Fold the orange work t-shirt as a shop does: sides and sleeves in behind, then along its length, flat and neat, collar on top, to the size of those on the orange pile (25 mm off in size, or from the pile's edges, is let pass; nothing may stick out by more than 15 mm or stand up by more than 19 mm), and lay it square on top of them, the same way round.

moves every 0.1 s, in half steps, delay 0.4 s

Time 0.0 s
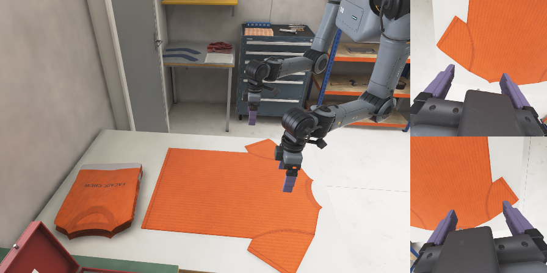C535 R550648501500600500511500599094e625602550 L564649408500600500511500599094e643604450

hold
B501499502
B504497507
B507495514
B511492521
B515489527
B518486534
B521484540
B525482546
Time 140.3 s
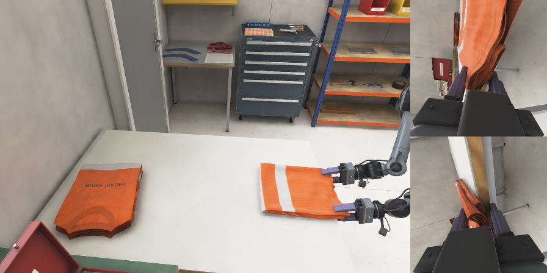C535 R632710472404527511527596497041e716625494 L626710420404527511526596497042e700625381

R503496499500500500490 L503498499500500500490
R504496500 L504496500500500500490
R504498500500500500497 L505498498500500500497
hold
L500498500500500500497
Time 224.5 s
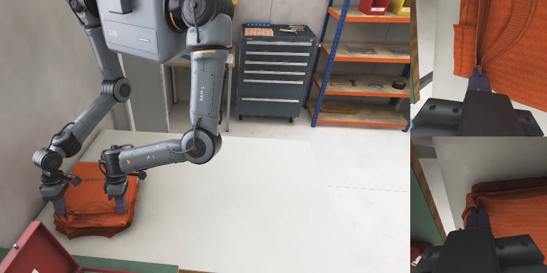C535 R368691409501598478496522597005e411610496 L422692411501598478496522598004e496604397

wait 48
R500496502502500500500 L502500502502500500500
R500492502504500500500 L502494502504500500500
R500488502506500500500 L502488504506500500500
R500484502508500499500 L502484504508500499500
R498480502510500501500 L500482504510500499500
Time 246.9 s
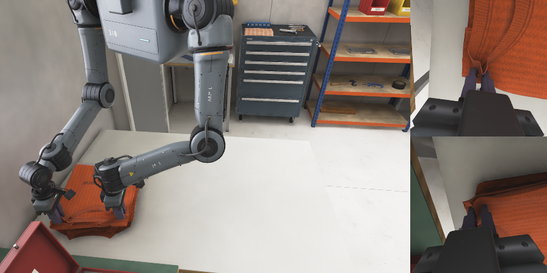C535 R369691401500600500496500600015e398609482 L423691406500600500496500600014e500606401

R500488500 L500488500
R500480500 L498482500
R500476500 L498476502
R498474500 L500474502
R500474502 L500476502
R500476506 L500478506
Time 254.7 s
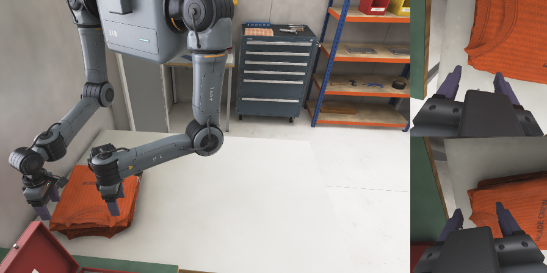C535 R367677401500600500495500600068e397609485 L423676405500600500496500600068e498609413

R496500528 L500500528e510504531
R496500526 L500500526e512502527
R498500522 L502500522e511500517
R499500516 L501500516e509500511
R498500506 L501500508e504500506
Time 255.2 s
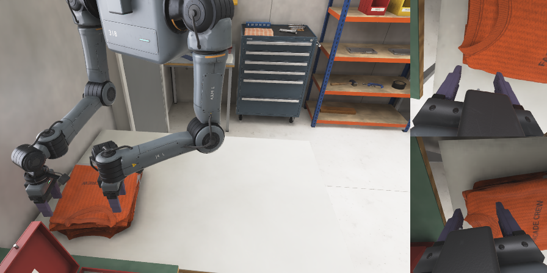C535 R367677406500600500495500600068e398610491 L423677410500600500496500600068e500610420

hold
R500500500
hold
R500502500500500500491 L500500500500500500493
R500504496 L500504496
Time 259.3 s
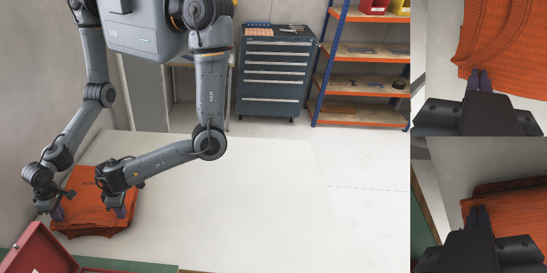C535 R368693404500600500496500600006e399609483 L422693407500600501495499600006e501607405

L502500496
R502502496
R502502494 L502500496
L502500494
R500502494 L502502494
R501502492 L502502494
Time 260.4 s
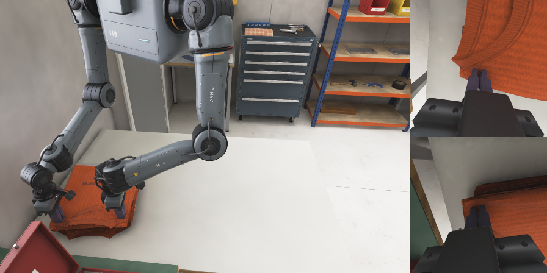C535 R368693403500600500495500600006e399609482 L423693406500600500495500600006e502607405

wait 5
R502502496 L502500496
L502500494
R502502494 L500502494
L500502494
R502502494
L502500494
hold
hold
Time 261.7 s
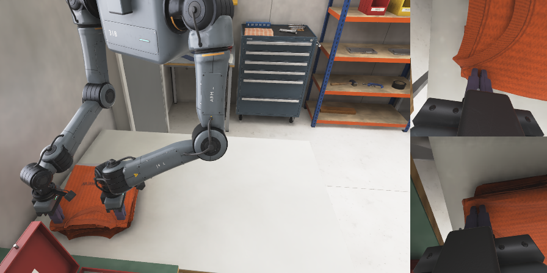C535 R368693402500600500496500600006e399609481 L423693405500600500495500600006e501607404

L500502498
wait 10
R502492496 L502492498
R502482496 L500482498
R500472500 L500472500
R498464504500500500503 L498464504500500500503
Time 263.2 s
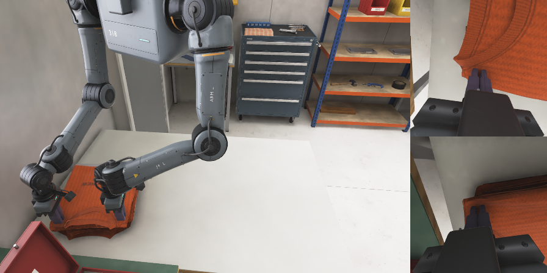C535 R368693402500600500496500600006e399609481 L423693405500600500495500600006e501607404

R499460510 L499462510
R501458512500500500506 L499462512500500500506
R501460518 L497464518
R499466520 L497468518
R499474518 L497474518e493506551
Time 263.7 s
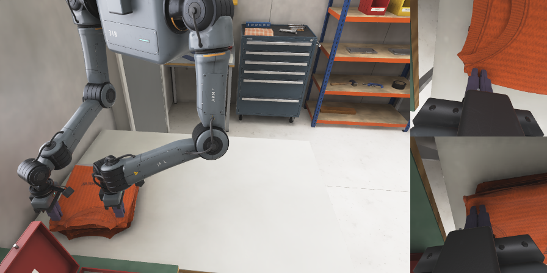C535 R368686402500600500495500600006e398609485 L423686405500600500495500600006e502608409

R501482514 L499482514e497504544
R501490508 L501492508
R500498502500500500503 L500498502500500500503
R500500498 L500500498
hold
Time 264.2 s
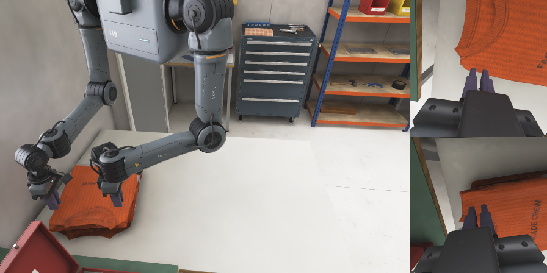C535 R368677407500600500495500600012e398610491 L422677409500600500495500600012e500610422

hold
hold
hold
R499500512 L499500512
R500500524500500500503 L498498524500500500504
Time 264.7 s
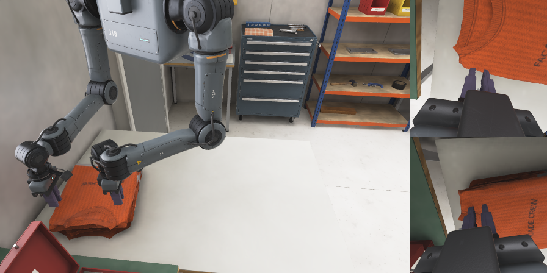C535 R368676407500600500495500600015e398610491 L422677410500600500495500600015e500610422

R500500536 L498498536
R499498542500500500504 L497498544500502500507
R500498552 L498498552
R500500562500500500505 L496498560500500500512
R499500568 L497498568
R499498572500500500504 L495496573500500500505
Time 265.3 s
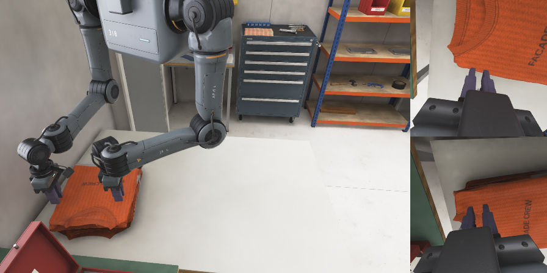C535 R368676413500600500495500600022e400611498 L422676416500600500495500600015e501610424

R499496574 L495496575
R499498576502500500505 L495496577500500500504
R501498576 L495496575
R501498574500500500504 L493498573500500500504
R499500568 L495498569
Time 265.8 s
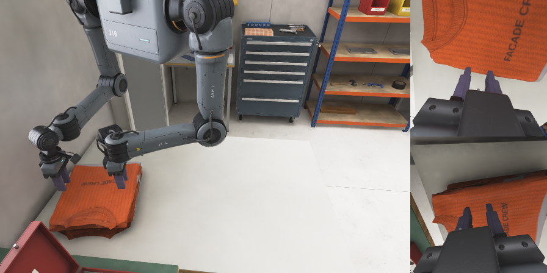C535 R368675431500600499496501600031e407609514 L421675434500600500496500600032e502611427

R498500562 L496498562502500500503
R500498556 L498498554
R501498548500500500504 L497498548
R500500536 L496498536
R500500526 L498498524
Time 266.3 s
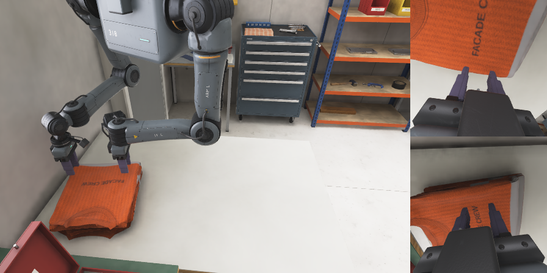C535 R367674452500600500496500600040e418604526 L419675454500600500496500600043e498611429

R499498512 L499498512
R500500504
hold
hold
hold
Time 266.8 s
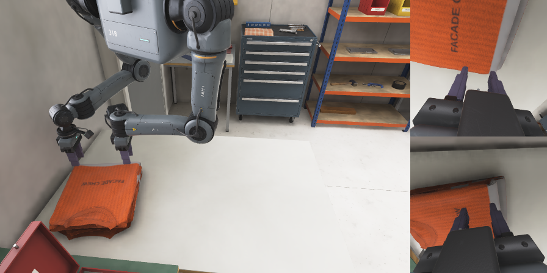C535 R367674462500600499495501600044e426601529 L419674465500600500496500600043e495610430

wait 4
R501500508 L501500510
R499500518 L499500520
R500500530e517490511 L496500530
R500500536e521488513 L496500534
R501500548e530484506 L497500538
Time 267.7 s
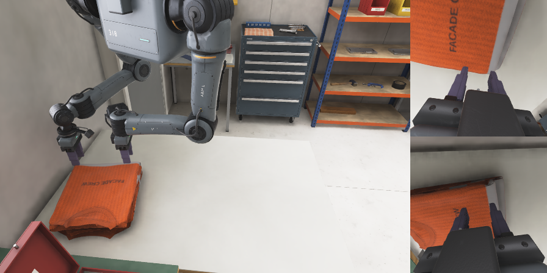C535 R367674463500600500496500600044e426601529 L419674465500600500496500600043e495610431

R503500542e536486496 L499500540
R502500528e528490494 L498500530
R500500522e518494497 L497500520
R499500512e510496499
Re502498500 L500500504
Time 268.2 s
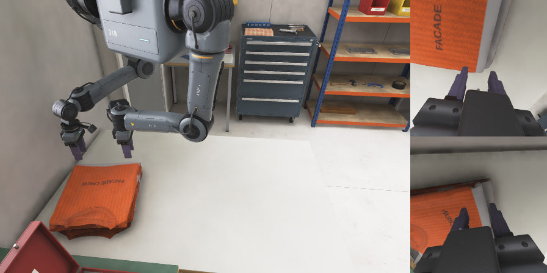C535 R368674473500600500496500600044e433597530 L418674475500600500496500600043e491610432

L500500500
hold
hold
R500504500 L500504500
R500510498 L500510500498500500500
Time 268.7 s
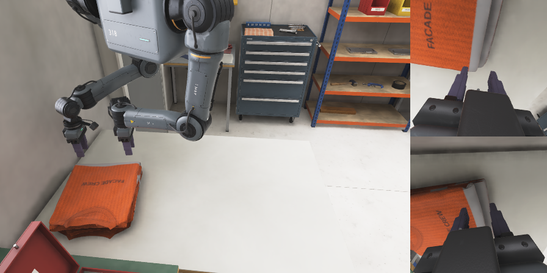C535 R367674476500600500496500600044e436596530 L417674478500600500496500600043e490610433

R500516498e500502498 L500516500
R500520498498500500500e504502494 L500520500498500500500
R502524496496500500500e500502496 L500524498498500500500
R500526498496500500497 L498526498498500500500
R500528498 L498528500496500500500
R502530496498500500500 L500532500496500500497
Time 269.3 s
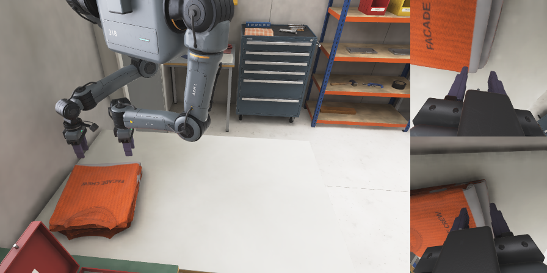C535 R367677475500600499496501600044e436597529 L417677478500600499495501600043e488610431

R500530498496500500500 L500532500498500500500
R500532498 L500530498498500500500
R502530498496500500500 L500528498498500500500
R502526498 L498528500498500500500
R502524498498500500500 L500524502498500500500
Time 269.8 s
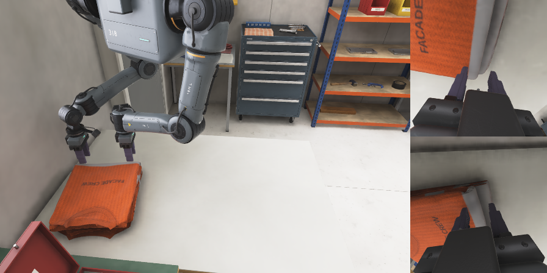C535 R368685475500600496495504600041e434598528 L417685478500600496495504600043e483609427

R500522498498500500500 L500520500498500500500
R500516498 L500516498498500500500
R500512498498500500500 L500512500
L502508500
hold
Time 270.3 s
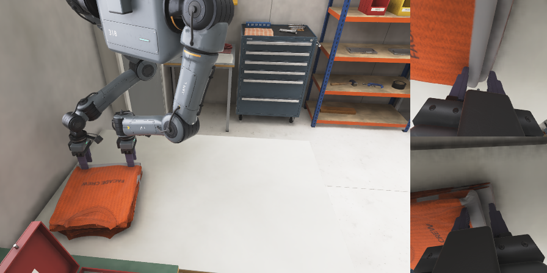C535 R368692474500600494496506600041e433599527 L417692478500600494495506600040e479607426

L504506500500500498500
hold
hold
hold
R502506498500500500493 L504506498500500500494
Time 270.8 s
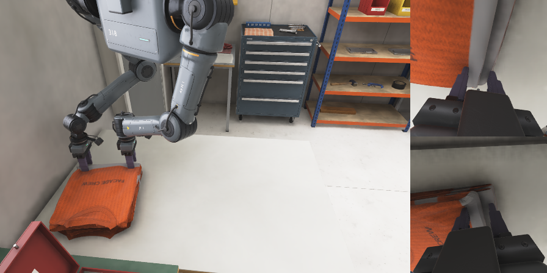C535 R368694474500600492495508600041e433599526 L417694478500600493495507600040e477607427

R502506496500500498487 L504506496500500500488
R502504494498500498500 L503504492498500500500
R503504490496500500481 L503506490498500500482
R501506490496500500500e496502502 L503506492498500498500
R502506498498500500491e492502507 L504504498498500498494
R502504500e494502502 L504504496498500500500
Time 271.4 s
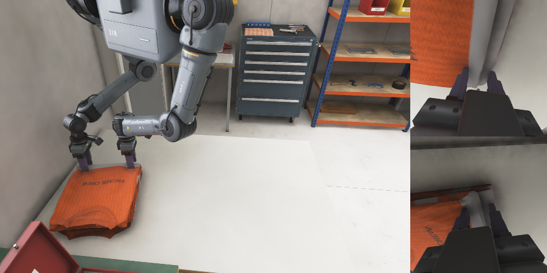C535 R368694473501600491495509600041e433599525 L417694477500600491495509600040e477607427

R504504496500500498490e496502500 L504504496500500500491
R504504494502500498490 L504504494502500500491
R501502492504500500500 L503502492504500500496
R501500490506500502500 L503502488508500499500
R501500490508500501497 L503502490508500499500
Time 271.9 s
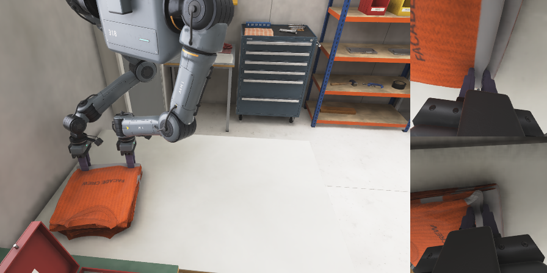C535 R368694471500599488495512599013e433600525 L417694475500599488496512599014e477607426

R501500492506500500500 L503502492504500500500
hold
L504504494
L504504494500500500495
L504504494500500500495
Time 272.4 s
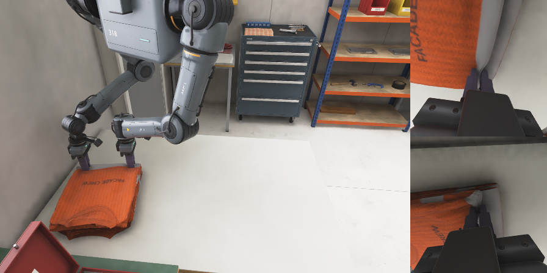C535 R368693470500600494495506600009e429600528 L417693474500600493496507600010e480608424

L504504494500500498495
hold
hold
hold
hold
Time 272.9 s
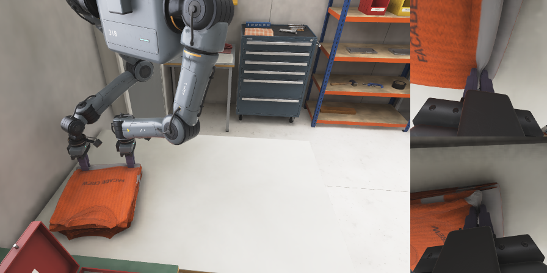C535 R368693470500600494495506600009e429600528 L417693474500600494496506600009e480608424

hold
hold
hold
hold
hold
hold
hold
hold
hold
hold
hold
hold
hold
hold
hold
R502502498
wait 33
R502500498 L504502496
R502498498 L504500498
R500496498502500500500 L504498498
R500494500 L502496498502500500500
R500494502502502500500 L502496500
R500494504 L502496502502500500500
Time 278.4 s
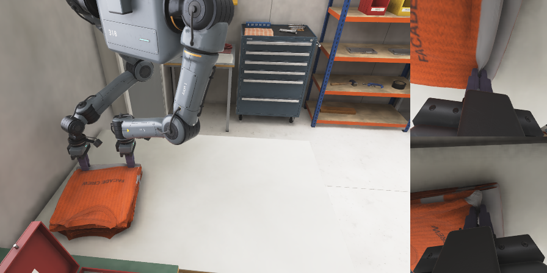C535 R368693470500600494495506600008e430600528 L417693474500600494496506600006e480608425

R500496506502500500500 L500496504
R501498508 L500498506
R499500510 L501498510
R499500514 L501498512500498500490
R501500514 L499500512
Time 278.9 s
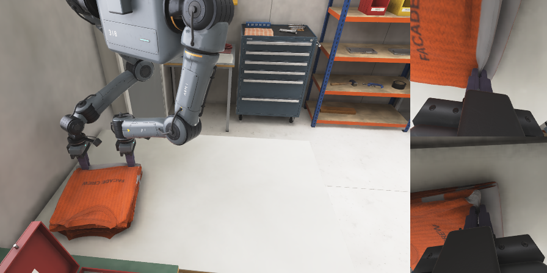C535 R368691471500600495496505600008e429600528 L417691474500600496496504600006e481608425

R501500514 L501500512
R499500510 L501500510
R499500508 L501500508
hold
hold
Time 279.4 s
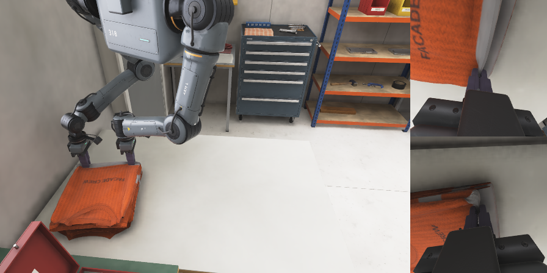C535 R368691474501600496496504600008e431599529 L417691477500600496495504600005e480608426

hold
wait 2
R500500502502500502500 L500502502504500500500e494498496
R500500502504500502500 L500502504506500500500e498500494
R498500504506500500500 L498500504506500500500
R498500504510500499500 L500500504508500501500
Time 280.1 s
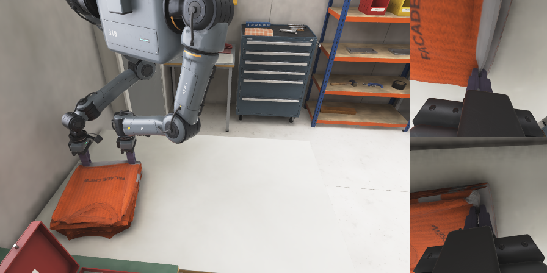C535 R368691475501600496496504600008e432599529 L417691478500600496495504600005e480608427

R500502504512500501500 L500500504510500501500
R500502506512500501500 L500502504512500501500
R501500508512500499500 L500502506512500499500
R500500506510500499500 L500500506512500499500
R498502504510500501500 L500500504512500501500
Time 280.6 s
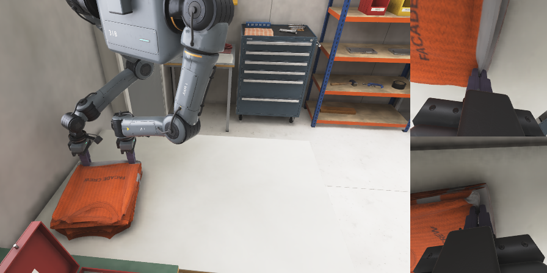C535 R368691476500600502496498600008e426599533 L417691479499600502495498600005e481608425

R500502506510500501500 L500502504510500501500
R500500506508500499500 L500502504508500499500
R498500504506500500500 L500500504506500500500
R500500502
L500500502502500500500
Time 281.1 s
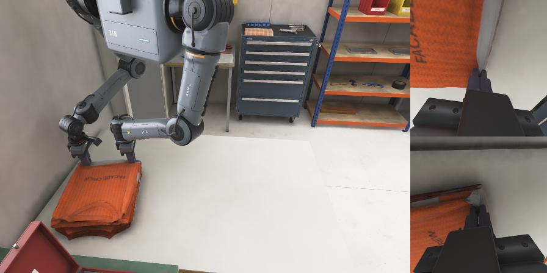C535 R368691477499599512496488599008e417600537 L417691480499599512495488599005e484609425

R500500502
hold
hold
R500500500498500500500 L500502500498500500500
R500502500496500500500 L500504500496500500500
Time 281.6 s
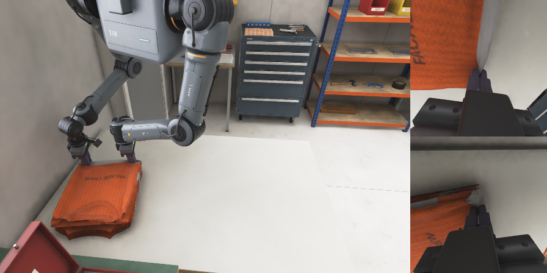C535 R368691478499599516496484599008e415601537 L417691480499599516495484599005e484609425

R500504500492500501500 L500504500492500501500
R498504500488500499500 L500504500488500499500
R500504500486500499500 L502504500486500499500
R500506498486500501500 L502506498486500499500
R500504498490500501500 L500506498488500499500
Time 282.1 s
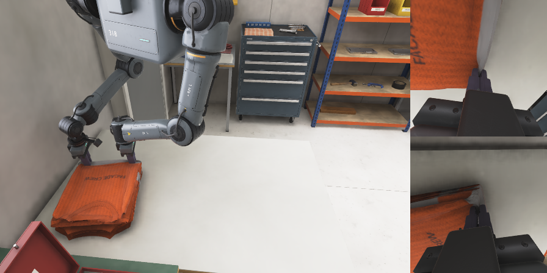C535 R368692477499599512496488599008e418600537 L417692480499599512495488599005e483609425

R500504500492500499513 L500504498492500501513
R500502500494500500500 L502504496496500500500
R502502498
hold
hold
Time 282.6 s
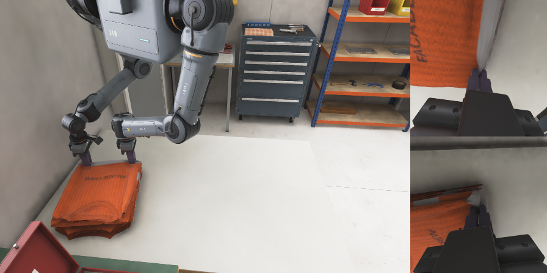C535 R368693478500600501495499600008e428599532 L417692480500600501495499600005e480608426

hold
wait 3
R500502504 L500502504
R499502508 L499502510
R499502508 L499502510
hold
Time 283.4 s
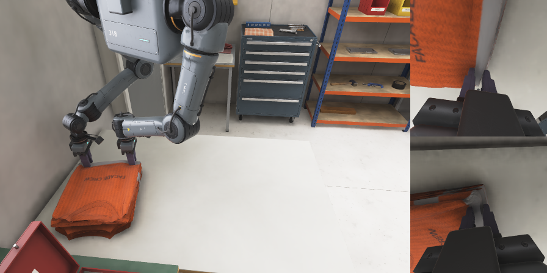C535 R368693477500600500495500600020e429599532 L417693480500600501495499600018e480608426

hold
L500500502500500500500
hold
hold
hold
R500494502 L500494502
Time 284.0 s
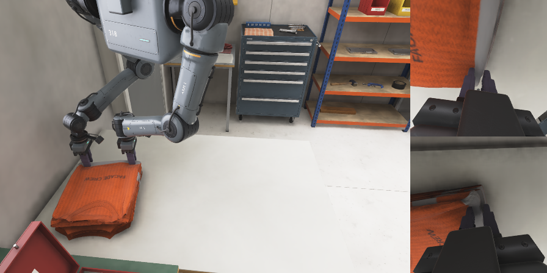C535 R368693478500600500495500600021e430599532 L417693481500600500495500600018e479608427

R500484502 L500486502
R500478502 L502480500
R500472500 L502474500
R498468498 L500470500
R498468498500500500497 L500470498
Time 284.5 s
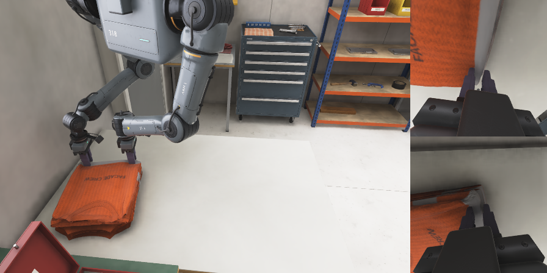C535 R368691479500600500496500600021e430598532 L417691482500600500495500600018e480608428

R498472494 L502474494
R497476490500500500494 L505478490500500500496
R495480482 L505482484
R492484474500500500497 L506486478500500500494
R492490476 L506490478
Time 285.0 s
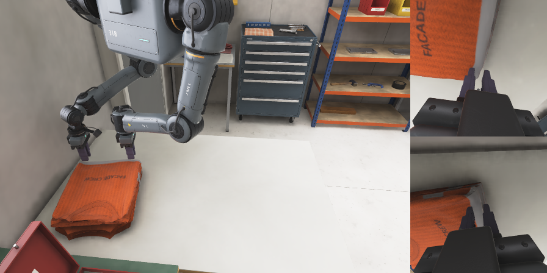C535 R367683478500600500496500600021e434597531 L417684481500600500495500600018e484609429

R495494482 L505494484
R497496492 L501496492
hold
hold
hold
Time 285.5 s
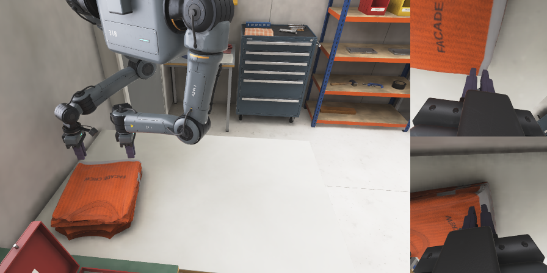C535 R366679473500600500496500600012e431599530 L419680476500600501495499600012e489610428

R501498488 L501496490
R500494476 L502492478
R500490464 L504488464
R499486454500500500503 L503486454
R500484444 L504484444
R500486436 L506484435498500500503
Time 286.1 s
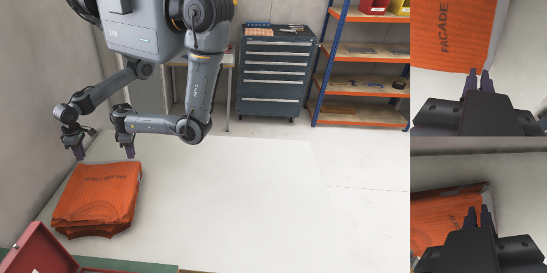C535 R366678470500600500496500600012e429600530 L419679473500600500495500600012e491610428

R501490430 L505486427
R503492424500500498496 L505490423
R501494424 L505496423
R501498424 L505500423500500498494
R501500428 L503500428
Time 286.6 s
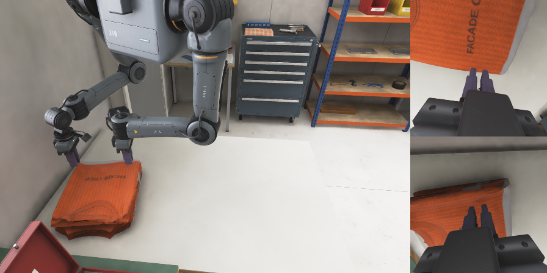C535 R366675454500600500496500600015e418604526 L420675457500600500495500600012e499611428

R501500432 L503500434e500500498
R502500440 L504500440
R500500448 L502500446
R501500462 L503500460500500500500
R502500472 L502500472
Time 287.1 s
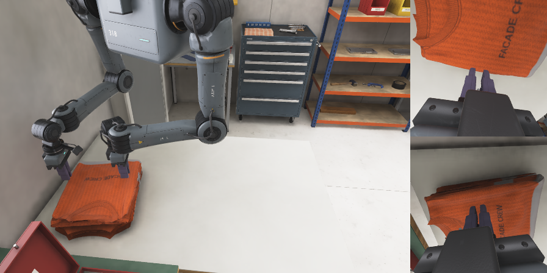C535 R366674433500600500496500600008e407609514 L422674436500600500495500600015e503611430

R501500484500500500503 L501500486
R500500496500500500503
R500498502500500500503
R500500502500500500503
R500500500500500500497
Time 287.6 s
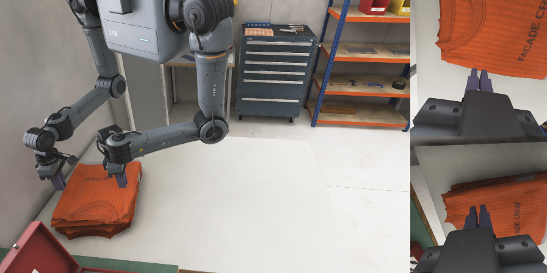C535 R367674423500600500496500600008e402610506 L422674426500600500495500600007e503611430

hold
hold
hold
hold
hold
R501502490 L501502492
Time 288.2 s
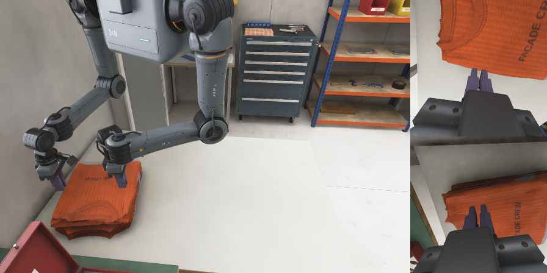C535 R367674424500600500496500600006e402610506 L422674426500600500495500600007e503611430

R501504480 L501504482
R502504470 L500506470
R502506466 L500506464
R501508462 L501506462
R502508464 L501506462
R502506470 L502506470
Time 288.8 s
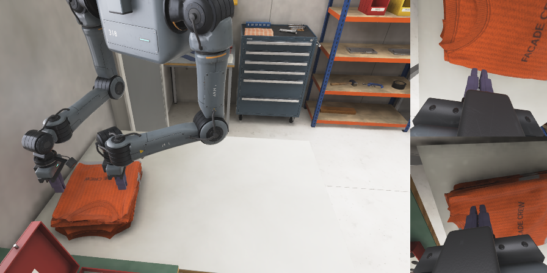C535 R367675420500600500496500600006e401611503 L422675423500600500495500600007e503611428

R500504478 L500504478
R501502490
L500500498
R500500500
hold
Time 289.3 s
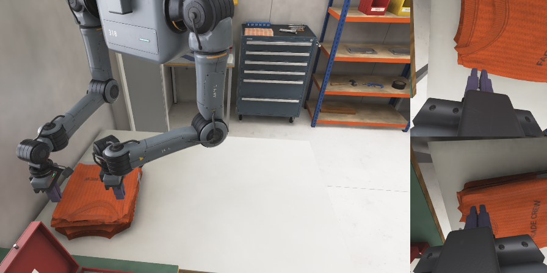C535 R367677411500600501496499600006e398610495 L423676414500600500495500600007e502610425

L500502500
R500506500 L500506500
R500514500 L500512500
R500520498 L502520498
R500524498 L502526498
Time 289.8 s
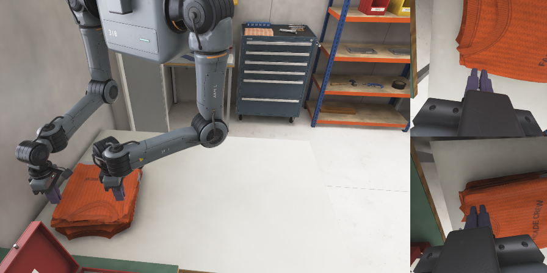C535 R367676410500600500496500600006e398610495 L423677413500600500495500600007e502610424

R500530498 L502530498
R500532496 L502532498
R500532496 L502534498
R500532496 L500532498
R500532498 L502530498
